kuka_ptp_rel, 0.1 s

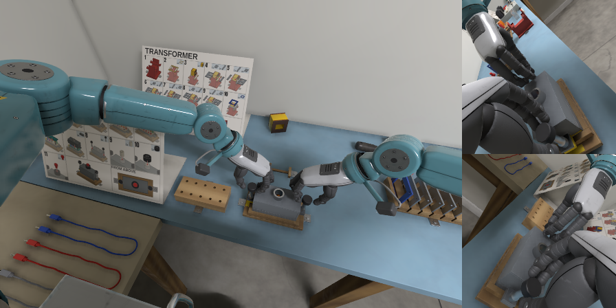R joints 83 42 -99 101 97 -43 -32, 439 -98 101, 0 -1 -100, 13 99 -1, 28, tips 15 26 124, 24 69 126, 6 68 125. L joints 90 33 -109 99 97 -35 -24, 439 49 100, 1 0 -100, -14 99 0, 28, tips 15 -25 124, 24 -68 126, 6 -69 125. Torso joints 383. Base. Head 15 48. Camera 120 21 578, 65 17 -74, 26 -97 0

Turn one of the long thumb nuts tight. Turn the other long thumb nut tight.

R: PTP_REL {A1 -0.78, A2 -1.95, A3 1.69, A4 -3.78, A5 4.39, A6 -4.93, A7 -9.56}
R: GRIP(28.2)
L: PTP_REL {A1 -1.42, A2 0.94, A3 1.66, A4 2.72, A5 -11.31, A6 -1.97, A7 14.94}
L: GRIP(28.3)
